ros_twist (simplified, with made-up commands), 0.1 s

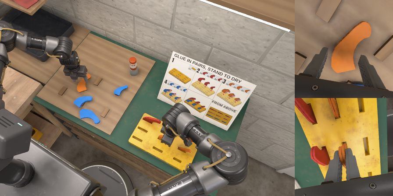R 458 -280 110, 0 0 -100, -100 -5 0, 9. L 516 323 52, 0 0 -100, 43 -90 0, 59. Base. Camera 160 -327 1116, 38 22 -90, 51 -86 1

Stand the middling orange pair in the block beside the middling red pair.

right_twist: {linear: {x: 0.001, y: -0.001, z: -0.063}, angular: {x: 0.00, y: 0.00, z: 0.00}}
right_gripper: {position: 0.008}
left_twist: {linear: {x: 0.004, y: -0.004, z: -0.066}, angular: {x: 0.00, y: 0.00, z: 0.00}}
left_gripper: {position: 0.059}
cmd_vel: {linear: {x: 0.000, y: 0.000}, angular: {z: 0.00}}
